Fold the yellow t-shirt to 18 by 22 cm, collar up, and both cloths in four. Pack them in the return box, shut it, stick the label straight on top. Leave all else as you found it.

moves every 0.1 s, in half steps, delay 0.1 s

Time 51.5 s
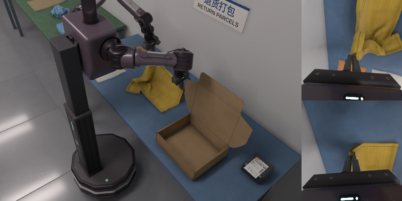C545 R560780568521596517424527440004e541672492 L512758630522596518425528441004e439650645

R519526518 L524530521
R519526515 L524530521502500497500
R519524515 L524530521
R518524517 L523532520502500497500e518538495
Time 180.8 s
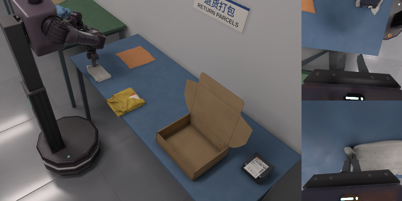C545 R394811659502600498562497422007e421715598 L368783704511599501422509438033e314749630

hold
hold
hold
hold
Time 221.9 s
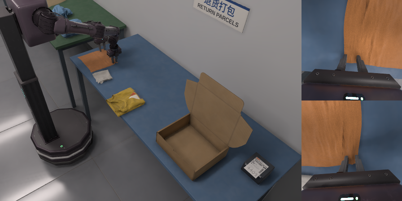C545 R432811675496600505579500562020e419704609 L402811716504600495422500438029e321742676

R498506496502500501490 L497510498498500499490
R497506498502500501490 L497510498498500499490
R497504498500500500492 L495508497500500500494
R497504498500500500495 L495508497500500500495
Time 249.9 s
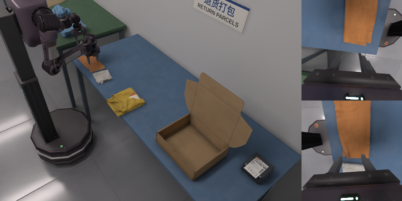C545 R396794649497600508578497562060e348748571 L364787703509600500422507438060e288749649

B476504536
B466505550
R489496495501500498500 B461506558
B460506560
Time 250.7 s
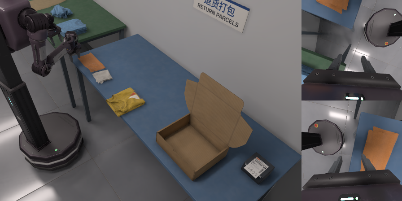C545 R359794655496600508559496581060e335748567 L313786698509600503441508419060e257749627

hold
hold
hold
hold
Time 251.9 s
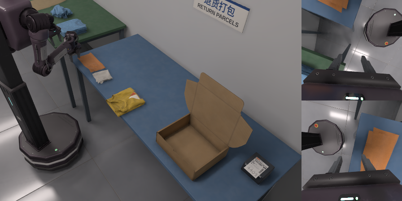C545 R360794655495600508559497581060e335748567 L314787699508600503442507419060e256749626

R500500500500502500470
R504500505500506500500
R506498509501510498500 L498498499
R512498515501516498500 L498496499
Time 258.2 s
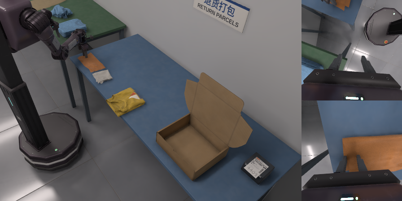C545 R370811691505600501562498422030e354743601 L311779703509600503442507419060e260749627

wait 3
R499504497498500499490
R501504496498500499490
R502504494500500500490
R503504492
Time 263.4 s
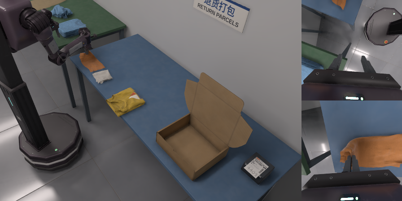C545 R375799684493598516561517423002e352746594 L311779703508600503442507419060e260748627

R488520511490500493500
R491522510492502494500
R491522510492502494500
R491522506493500496500
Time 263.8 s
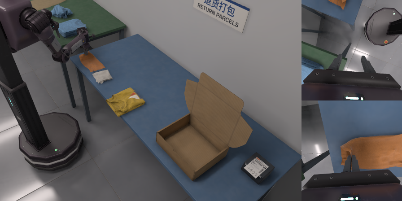C545 R373804687499600509561507421002e358744597 L311779703508600503442507419060e260748627

R492520504493500496500
R496516502495500497500
R497510501497500498500
hold
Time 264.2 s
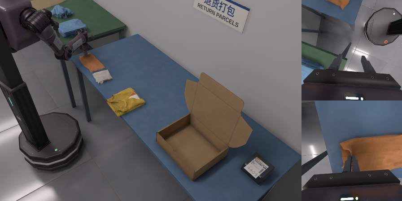C545 R371808689502600503561501421002e360742601 L311779703508600503442507419060e260748627

hold
hold
R497500501503500499530
R496500502
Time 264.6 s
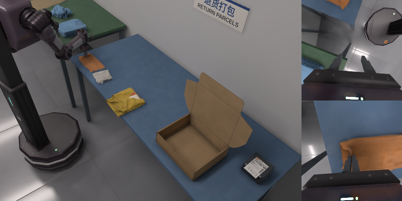C545 R371809689503600503561500421002e360742601 L311779703508600503442507419060e260748627

R496500502500500500500
R498500503
R495500504
R495500504
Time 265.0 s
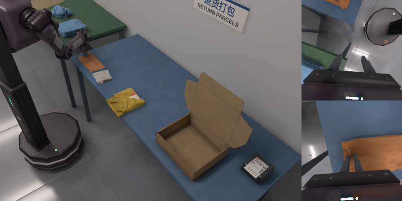C545 R371809690503600503561501421020e361742602 L311779703509600503442507419060e260748627

R496498502
R496498502
hold
hold
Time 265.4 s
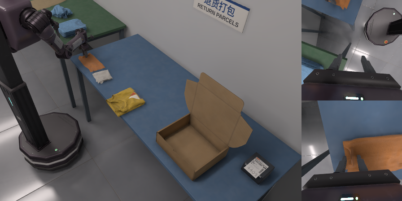C545 R370810691503600503561501421032e361741603 L311779703509600503442507419060e260748627

hold
R503500495501498498500
R506500492
R503504492
R502506494
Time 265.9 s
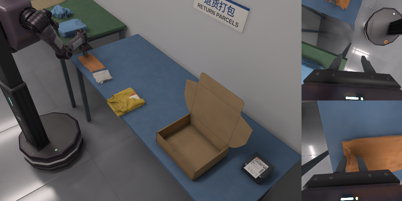C545 R370810690504600504562501422032e361742602 L311779703508600503442507419060e260748627

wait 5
R499500497
R498502499
R499504497
R499504497
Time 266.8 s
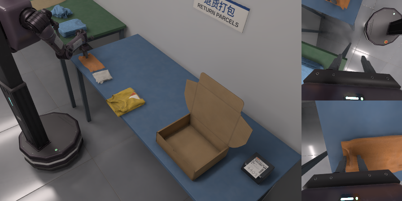C545 R370811690504600503562500422032e361742602 L311779703509600503442507419060e260748627

hold
R501506498
hold
R499506497
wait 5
R499506497500500500500
hold
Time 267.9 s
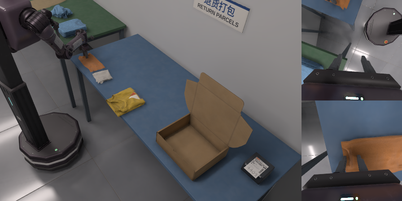C545 R371811690504600503562500422032e361741602 L311779703509600503442507419060e260748627

hold
R499506497500500500500
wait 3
R499506497500500500490
R501506496500500500490
R501506496500500500490
hold
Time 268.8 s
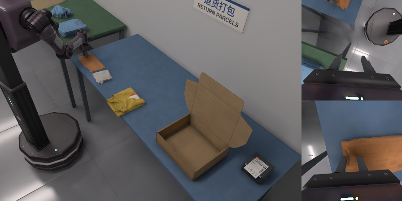C545 R371811690504600503562500422032e361741603 L311779703509600503442507419060e260748627

R501508496500500500490
R499506497500500500490
R498506496500500500493
R498506496500500500494
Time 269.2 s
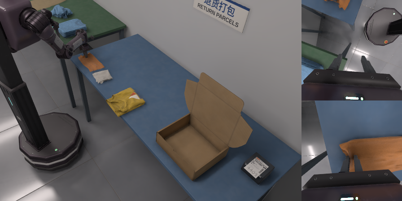C545 R371811690504600503562499422013e362741603 L311779703509600503442507419060e260748627

hold
hold
R499508494500500500495
hold
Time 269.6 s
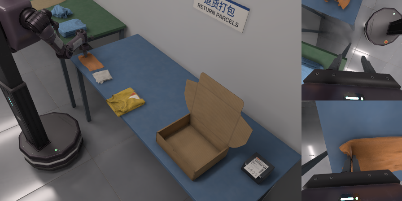C545 R371811691504600503562500422005e361741603 L311779703509600503442507419060e260748627

hold
R502506494
hold
R501508491
R502508489
R505506489
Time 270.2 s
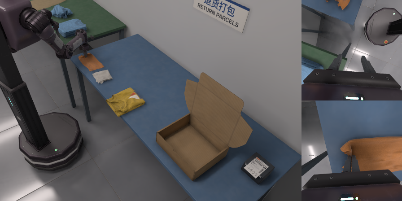C545 R371811690504600503562500422002e361741602 L311779703509600503442507419060e260748627

R506506487
R507506486
R506508487498500499500
R506508487
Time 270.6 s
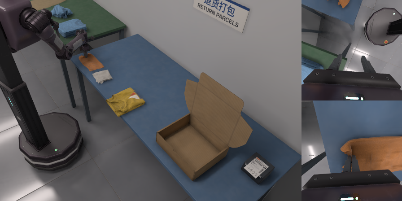C545 R372811689504600503562500422002e362742601 L311779703509600503442507419060e260748627

hold
hold
hold
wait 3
R500504493500500500500
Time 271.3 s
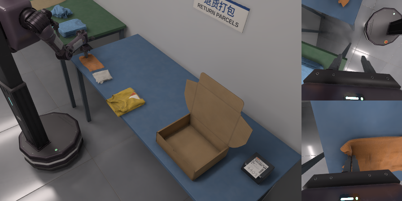C545 R372811688504600503562499422002e362742600 L311779703509600503442507419060e260748627

R501498491502500501500
R503488492503500502500
R502478494505500503500
R503472492507500504500 L499498497
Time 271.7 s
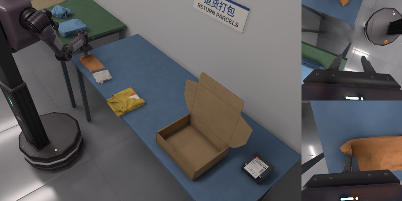C545 R373809687503600504562502421002e361743599 L311779703508600503442507419060e260749627

R504472491508500506500
R505472489512500508500
R509474487510500509500
R511474483510498509500
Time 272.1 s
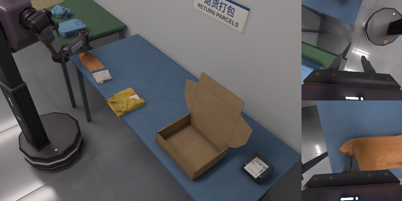C545 R374803685498599512562510422002e357745595 L311779703509600503442507419060e260748627

R511476483510498509500
R511480483510500507500
R511484483508500506500
R510488485507500504500
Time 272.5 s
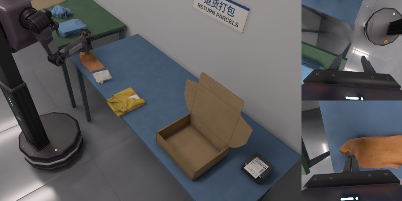C545 R377799682492598519561520424002e351746592 L311779703509600503442507419060e260748627

R507490490505500503500
hold
hold
hold
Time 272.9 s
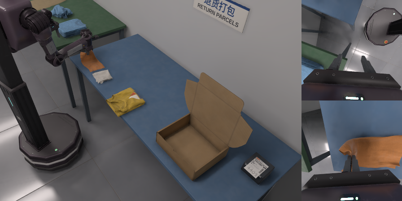C545 R378797680489597522561524424002e347747592 L311779703508600503442507419060e260748627

hold
Re516498508
Re528498512
Re534496511
Re538494509
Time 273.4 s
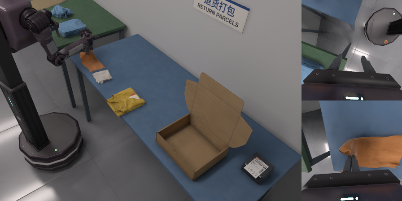C545 R378797680490597522561523424002e350747592 L311779703508600503442507419060e260749627

Re543492507
Re550492505
Re555490501
Re557486498
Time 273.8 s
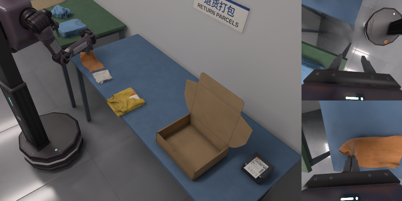C545 R378797681490597522561523424002e360745593 L311779703509600503442507419060e260749627

Re560484497
Re563480496
Re561478495
Re560474497
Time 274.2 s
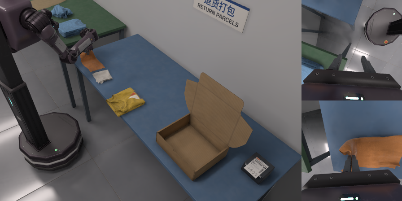C545 R378797680490597522561523424002e372742592 L311779703508600503442507419060e260749627

R498498499e559470499
Re558468500
Re554466503
Re552462506
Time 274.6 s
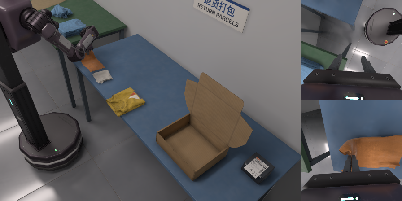C545 R378797681490597522561523424002e385736591 L311779703508600503442507419060e260749627

R499496497502500501500e544464503
R502494494503500502500e525480495
R503492492506500506500
R507490490507500507500
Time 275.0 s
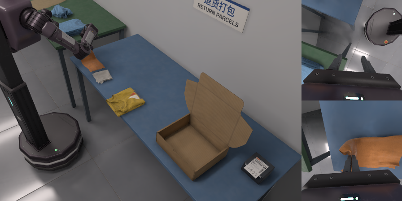C545 R379797680489597523561525424002e394729590 L311779703508600503442507419060e260748627

R510486485512498508500
R512486482513498509500
R515488481514500512500
R516490480515500513500
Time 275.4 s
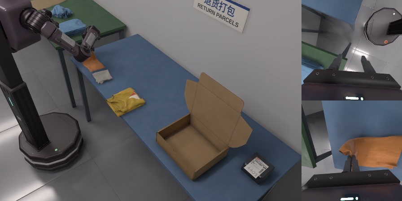C545 R381794677483594530559534427002e397730582 L311779703508600503442507419060e260748627

R515492478517498511500
R513496480515498510500
R513500480514500512500
R515504478514500512500
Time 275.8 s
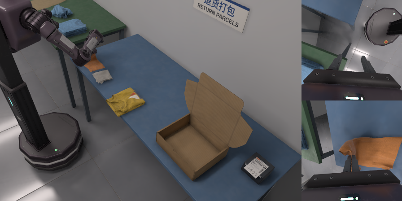C545 R385793673474588540556547432002e398729571 L311779703508600503442507419060e260748627

R516508477515500510500
R516512477515500510500
R514514476514498512500
R516516477514498512500
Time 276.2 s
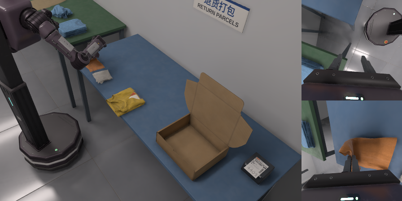C545 R388795668467581549552559438002e398729561 L311779703508600503442507419060e260748627

R515516478515500510500
R513516480513500509500
R512516479510500509500
R513518480510500509500
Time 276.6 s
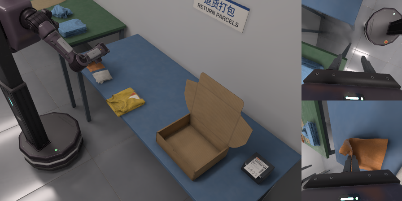C545 R392799663460572557547569446002e397728556 L311779703508600503442507419060e260748627

R513518480512500508500
R510518482510500507500
R508516484508500506500
R505510489505498503500
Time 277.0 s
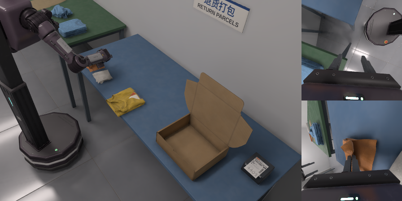C545 R396803659456564563542576451002e396728554 L311779703508600503442507419060e260748627

R502506494503498502500
hold
hold
hold
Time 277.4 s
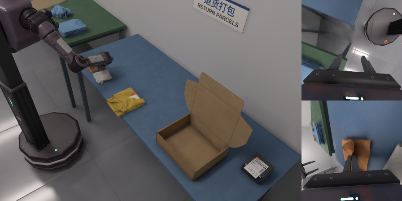C545 R397805657454561564541579454002e396729554 L311779703508600503442507419060e260748627

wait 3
R496498499
R494498501
hold
hold
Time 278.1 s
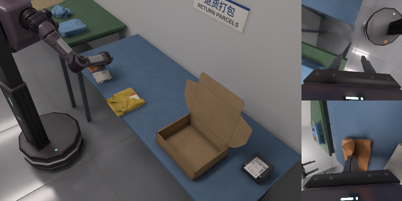C545 R396805658454561564541579454002e396729554 L311779703508600503442507419060e260748627

R498498499500500500522
hold
hold
hold
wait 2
